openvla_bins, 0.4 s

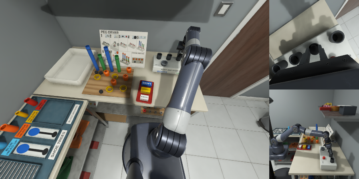R 409 -314 822, 12 26 96, 93 29 -20, 29. Base. Head 0 56. Camera 643, 0 -56 -83

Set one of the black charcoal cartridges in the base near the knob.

128 129 130 128 128 128 105 128 128 128 128 128
